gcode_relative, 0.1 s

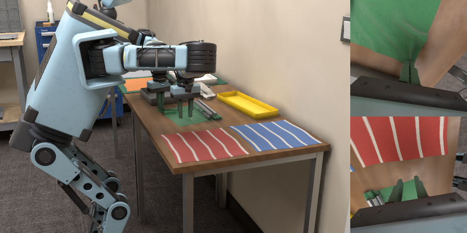R 385 -156 839, 0 0 -100, -100 -4 0, 30. L 353 101 800, 1 -1 -100, -97 -22 0, 2. Base. Camera -106 -1612 1381, 28 90 -34, 95 -30 -1

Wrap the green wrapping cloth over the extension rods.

T2 G91 G1 X-0.8 Y4.2 Z0.1 A0.0 B0.0 C-1.0 S0.6
